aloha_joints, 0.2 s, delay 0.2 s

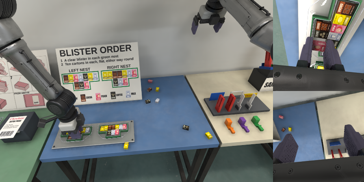R joints -24 3 -23 138 -15 -94 17, 269 -135 324, 37 0 -93, 0 -100 0, 94. L joints -15 62 -82 83 -21 -21 16, -41 466 45, 0 0 -100, 100 0 0, 25. Torso joints 671. Base. Camera -456 207 576, 78 0 -63, -6 -100 -6
[-0.256, 1.084, -1.427, 1.444, -0.372, -0.367, 0.279, 0.26, -0.418, 0.047, -0.404, 2.412, -0.258, -1.641, 0.300, 1.00, 0.671, 0.000, 0.000, 0.000]

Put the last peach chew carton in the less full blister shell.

[-0.249, 1.059, -1.426, 1.405, -0.371, -0.352, 0.275, 0.21, -0.418, 0.046, -0.405, 2.412, -0.258, -1.641, 0.300, 1.00, 0.671, 0.000, 0.000, 0.000]
